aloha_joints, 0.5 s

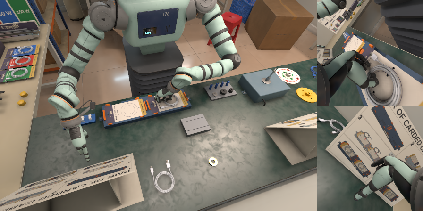R joints 23 45 6 102 70 -97 40, 523 -403 108, 0 0 -100, 100 0 0, 61, tips 13 -10 103, 13 89 104, 5 37 64. L joints 54 30 -64 112 86 -81 7, 328 -27 25, 1 12 -99, 15 98 12, 13, tips 14 -22 91, 14 -58 92, 5 -37 62. Torso joints 233. Base. Camera 832 -221 723, -56 18 -81, 28 96 2
[0.940, 0.528, -1.125, 1.948, 1.499, -1.407, 0.119, 0.16, 0.014, -0.022, 0.091, 0.014, -0.058, 0.092, 0.005, -0.037, 0.062, 0.396, 0.794, 0.113, 1.789, 1.230, -1.685, 0.696, 0.75, 0.013, -0.010, 0.103, 0.013, 0.089, 0.104, 0.005, 0.037, 0.064, 0.233, 0.000, 0.000, 0.000]

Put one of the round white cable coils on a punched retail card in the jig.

[0.975, 0.547, -1.095, 1.988, 1.553, -1.457, 0.171, 0.15, 0.015, -0.022, 0.090, 0.014, -0.057, 0.093, 0.005, -0.037, 0.062, 0.386, 0.761, 0.067, 1.869, 1.189, -1.719, 0.786, 0.50, 0.013, 0.004, 0.096, 0.013, 0.074, 0.096, 0.005, 0.036, 0.063, 0.233, 0.000, 0.000, 0.000]
